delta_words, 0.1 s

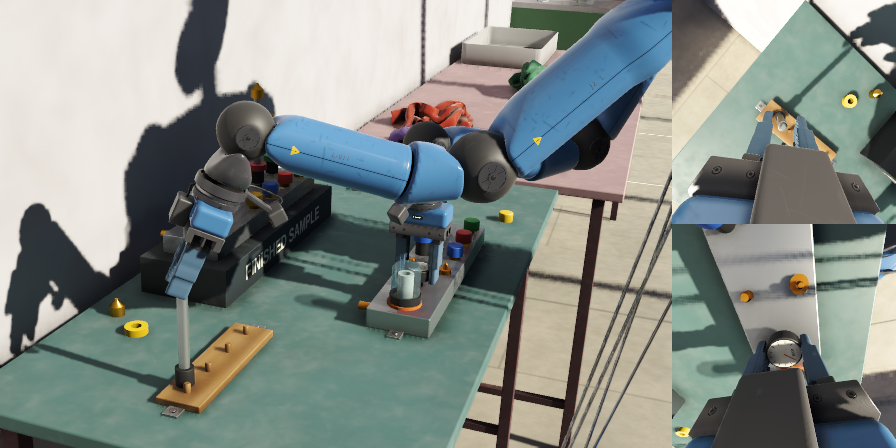R 155 596 1368, 0 100 0, 93 0 -36, 44. L -194 488 1068, -40 91 -7, -17 0 98, 32. Base. Camera 655, 1 35 94, 100 -3 0

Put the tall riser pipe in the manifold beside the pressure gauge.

R away 1 cw 2 close 9 L down 30 B500500500
